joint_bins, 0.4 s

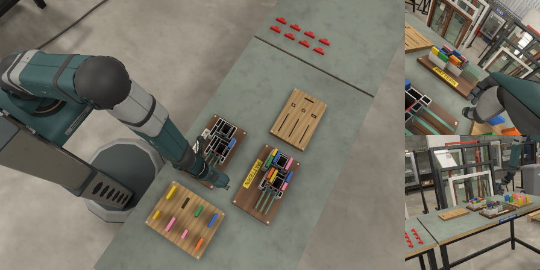R joints 81 54 108 -19 12, 170 -549 983, 12 0 -99, 0 -100 0, 17, tips 15 31 124, 21 63 125, 5 63 126. Torso joints 862. Base. Camera -20 -582 1960, 29 16 -94, 53 -85 2

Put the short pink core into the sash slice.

128 128 128 128 128 46 128 128 128 128 128 128 128 128 128 128 38 128 128
